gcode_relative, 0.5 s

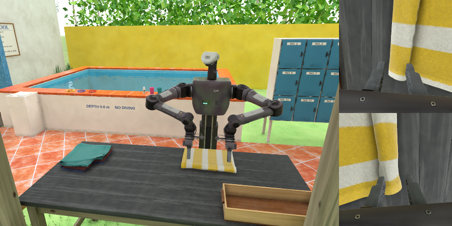R 436 -139 75, 44 0 -90, 90 0 44, 35. L 435 136 75, 44 0 -90, -90 0 -44, 35. Base. Camera 1828 -47 898, -93 -15 -34, -16 99 -1

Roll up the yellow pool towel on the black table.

T1 G91 G1 X19.7 Y-4.8 Z2.0 A-0.4 B16.8 C-0.1 S34.6
T2 G91 G1 X18.2 Y5.1 Z2.5 A0.2 B16.7 C0.1 S35.0
